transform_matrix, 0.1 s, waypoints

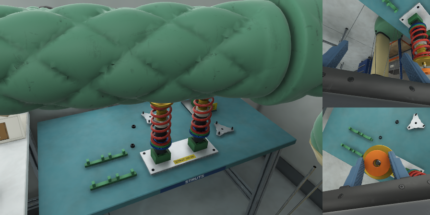R 545 375 354, 35 36 -86, 71 -71 0, 49. L 546 640 385, -44 -25 -86, 50 -87 0, 110. Camera -136 605 744, 79 -27 -55, -31 -95 2
right matrix: 0.611 0.708 0.353 0.545 0.611 -0.706 0.358 0.375 0.503 -0.003 -0.865 0.354; gripper: 0.049
left matrix: 0.747 0.501 -0.438 0.546 0.433 -0.865 -0.253 0.640 -0.505 -0.001 -0.863 0.385; gripper: 0.110

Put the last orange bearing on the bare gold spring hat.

right matrix: 0.606 0.715 0.348 0.545 0.619 -0.699 0.359 0.375 0.500 -0.002 -0.866 0.344; gripper: 0.039
left matrix: 0.747 0.506 -0.431 0.546 0.440 -0.862 -0.250 0.640 -0.498 -0.003 -0.867 0.384
